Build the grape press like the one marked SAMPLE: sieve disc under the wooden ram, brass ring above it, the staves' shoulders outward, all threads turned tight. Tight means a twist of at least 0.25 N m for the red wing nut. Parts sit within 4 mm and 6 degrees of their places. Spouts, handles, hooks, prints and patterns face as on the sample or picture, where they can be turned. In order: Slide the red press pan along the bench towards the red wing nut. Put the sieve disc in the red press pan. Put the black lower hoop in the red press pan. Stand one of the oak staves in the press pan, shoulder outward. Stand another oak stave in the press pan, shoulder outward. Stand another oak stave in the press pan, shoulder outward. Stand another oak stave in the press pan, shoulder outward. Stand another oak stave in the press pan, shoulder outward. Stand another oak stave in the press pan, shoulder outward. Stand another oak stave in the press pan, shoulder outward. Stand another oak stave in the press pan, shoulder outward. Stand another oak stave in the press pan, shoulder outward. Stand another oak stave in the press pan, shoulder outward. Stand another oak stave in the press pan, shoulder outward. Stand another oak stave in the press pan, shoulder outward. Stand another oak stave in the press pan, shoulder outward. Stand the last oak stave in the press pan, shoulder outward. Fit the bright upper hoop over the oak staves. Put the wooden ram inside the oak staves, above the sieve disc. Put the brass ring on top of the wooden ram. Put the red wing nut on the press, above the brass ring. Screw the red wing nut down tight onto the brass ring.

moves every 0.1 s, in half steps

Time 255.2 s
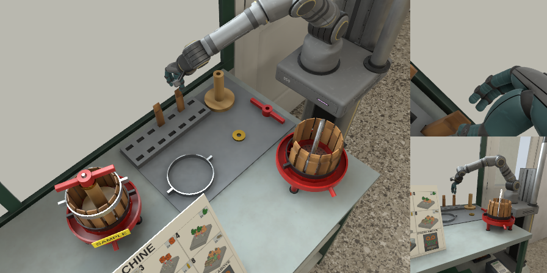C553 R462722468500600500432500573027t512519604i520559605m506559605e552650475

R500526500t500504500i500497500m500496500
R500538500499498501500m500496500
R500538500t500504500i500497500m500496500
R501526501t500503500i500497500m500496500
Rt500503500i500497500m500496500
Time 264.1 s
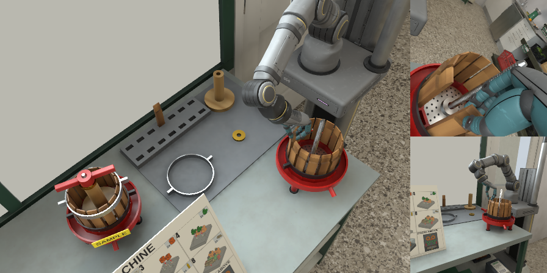C553 R548712405503600500600497498002t512530604i520544605m506543605e559650468

R499512501
R499512501
R499512501
hold
hold
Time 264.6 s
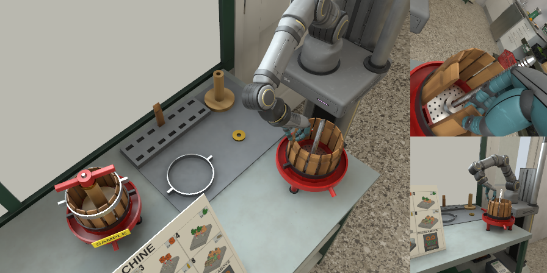C553 R548715405503600500600497498002t512529604i520544605m506543605e558651468

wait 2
R500500500t500505498i500499499m499497498
Rt500501500i500499500m500499500
R500502500t500499500i500501500m500501500
R499502501t500498500i500502500m500502500
R499502501t500498500i500503500m500502500
R499496501t500497500i500503500m500503500
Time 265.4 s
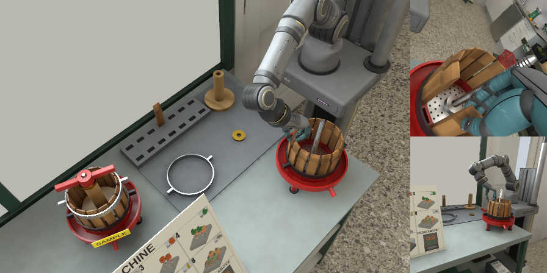C553 R548715405503600500600497498006t512527605i520546605m506545605e558651468

R499466501t500492500i500510500m500511500
R494434503501502499500t500492500i500511500m500513500
R480428511501520499500t500495500m499510500
R461448520504540499500i500505500
R443476527504560499500
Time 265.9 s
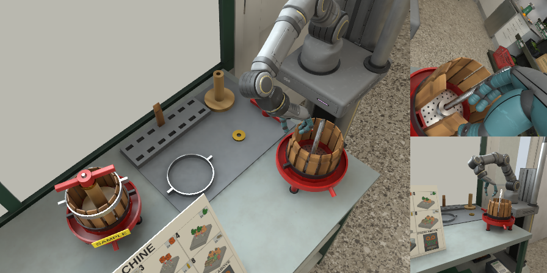C553 R546705406504600500599496489026t512519605i520558605m506558605e559648471

R433496531506568497500
R427504533506572497500
R427508536507574499500
R427508536506576497500
R428510535506576497500
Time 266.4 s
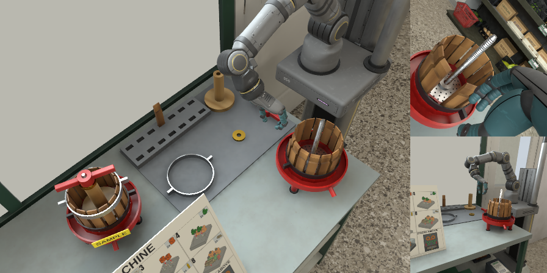C553 R531706413506600503580497440027t512519605i520559605m505559605e559643479

R427508533504576496500
R427508533504574496500
R427508536504574496500
R427508536503574494500
R427508536503574494500
